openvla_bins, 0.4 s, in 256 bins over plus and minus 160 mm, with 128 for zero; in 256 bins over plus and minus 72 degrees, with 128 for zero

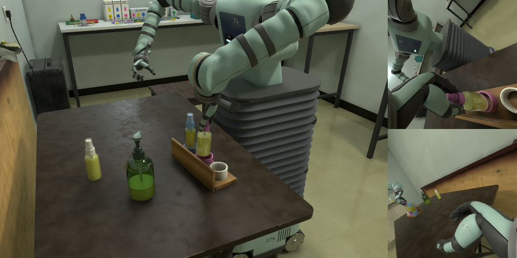R -201 -233 1369, 66 60 -44, -72 35 -60, 51, tips 13 7 104, 18 71 105, 3 71 106. L 28 -12 839, -28 81 51, -32 43 -85, 15, tips 12 -22 104, 20 -52 106, 5 -47 105. Base. Camera 1235, -1 -90 -44

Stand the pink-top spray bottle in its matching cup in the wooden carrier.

128 128 128 128 128 128 162 128 128 128 128 128 128 128 128 128 126 136 133 128 131 123 2 128 128 128 128 128 128 128 128 128 128 128 128
